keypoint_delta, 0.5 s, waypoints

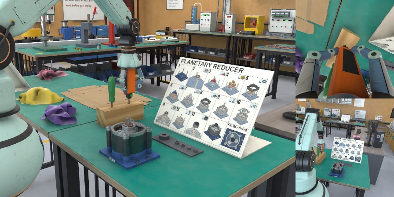R -77 315 1272, 0 100 0, 57 0 -82, 40, tips 0 -25 144, 25 12 146, -27 15 145. Base. Camera 452, 0 27 96, 100 0 0

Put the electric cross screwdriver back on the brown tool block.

R500499500479500530521500470t500479501i516510500m484509500 B500500500
